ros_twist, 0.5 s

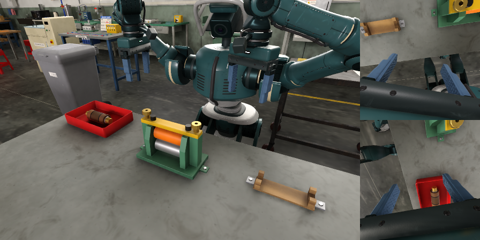R 381 -183 1080, 0 0 -100, 100 7 0, 88. L 379 187 1079, 0 -1 -100, -35 -93 1, 88. Base. Camera 913 302 1294, -74 -45 -50, -51 86 -2

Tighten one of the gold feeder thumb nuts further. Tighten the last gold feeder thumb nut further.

finished: true
